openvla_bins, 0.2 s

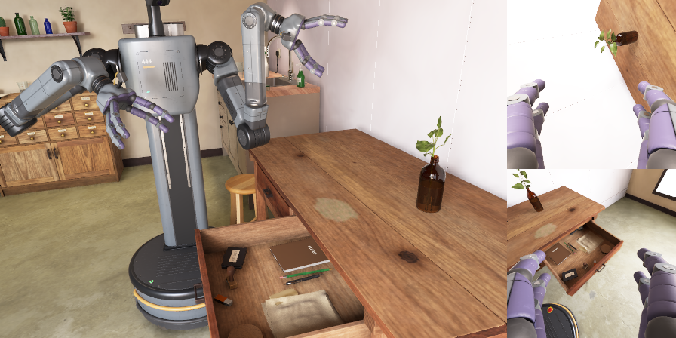R -311 -111 1031, 70 69 -14, -50 34 -80, 151, tips 22 -87 176, 22 87 176, -22 87 176, -22 -87 176. L 255 -404 1187, 90 43 -7, -29 71 64, 151, tips 22 88 176, 22 -88 176, -22 -88 176, -22 88 176. Camera 765, -5 -93 -36

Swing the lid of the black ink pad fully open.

128 128 128 128 128 128 255 128 128 128 128 128 128 128 128 128 128 128 128 110 170 99 127 145 143 255 128 128 128 128 128 128 128 128 128 128 128 128
